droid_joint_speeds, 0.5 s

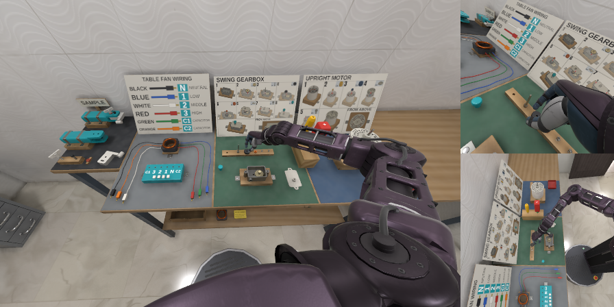R joints 54 64 -74 100 59 -36 47, 520 -228 923, 0 31 -95, 100 6 2, 8, tips 13 24 105, 13 54 106, 6 37 62, -8 34 56, -18 32 50. Torso joints 734. Base. Head -17 52. Camera 123 -25 1448, 59 -18 -79, -29 -96 0

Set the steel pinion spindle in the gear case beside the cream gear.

[0.17, -0.26, -0.05, -0.38, 0.17, -0.06, -0.08, 0.90, 0.000, 0.000, 0.000, 0.000, 0.000, 0.000, 0.000, 0.000, 0.000, 0.000, 0.000, 0.000, 0.000, 0.000, 0.000, 0.000, 0.000, 0.000, 0.000, 0.00, 0.00]
